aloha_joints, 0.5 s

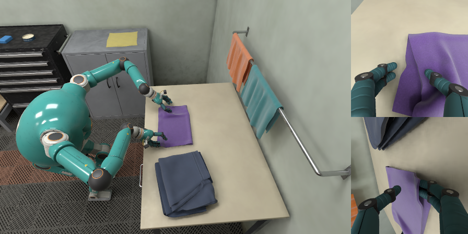R joints 111 71 -75 125 41 -74 -95, 609 -137 838, 76 7 -65, -65 -5 -76, 35, tips 0 -26 146, 12 25 147, -12 26 147. L joints 112 67 -77 107 -129 72 -16, 671 172 822, 68 3 -73, 0 -100 -4, 58, tips 0 40 145, 12 -34 147, -12 -37 146. Torso joints 303. Base. Camera 637 -827 1802, 5 67 -74, 100 -8 0
[1.962, 1.167, -1.336, 1.872, -2.260, 1.250, -0.278, 0.46, 0.000, 0.040, 0.145, 0.012, -0.034, 0.147, -0.012, -0.037, 0.146, 1.930, 1.231, -1.313, 2.181, 0.720, -1.297, -1.662, 0.27, 0.000, -0.026, 0.146, 0.012, 0.025, 0.147, -0.012, 0.026, 0.147, 0.303, 0.000, 0.000, 0.000]

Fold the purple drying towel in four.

[1.958, 1.175, -1.331, 1.871, -2.250, 1.254, -0.268, 0.41, 0.000, 0.036, 0.146, 0.012, -0.033, 0.147, -0.012, -0.033, 0.146, 1.927, 1.248, -1.307, 2.256, 0.714, -1.341, -1.624, 0.28, 0.000, -0.026, 0.146, 0.012, 0.025, 0.147, -0.012, 0.025, 0.146, 0.303, 0.000, 0.000, 0.000]
